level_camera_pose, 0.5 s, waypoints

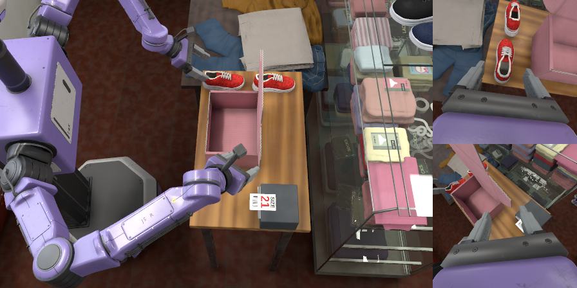R 25 930 429, 44 69 57, 79 0 -61, 62. L -92 1098 883, 71 71 -3, -4 0 -100, 83. Camera 1196, -4 88 47, 100 5 0
R506733357544569557579500439062 L477774471571571497496500400083

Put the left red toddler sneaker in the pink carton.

R506732357544569557579500438062 L493791470571570500499500400083
